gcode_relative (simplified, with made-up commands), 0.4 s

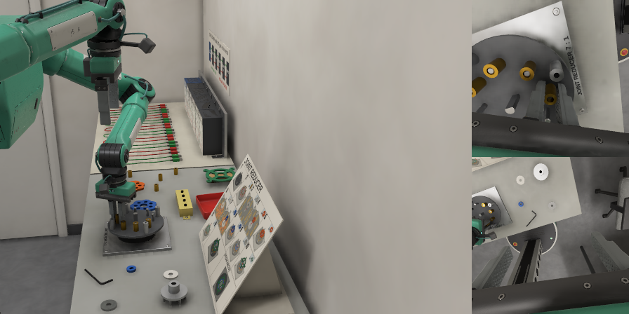R 410 -289 509, 0 0 -100, 0 -100 0, 110. L 350 48 66, 0 0 -100, -94 35 0, 15. Base. Camera 609 -1414 843, 6 93 -37, 100 -6 1

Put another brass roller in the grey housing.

T2 G91 G1 X-0.1 Y-0.4 Z-3.4 A-0.2 B0.1 C0.0 S0.0
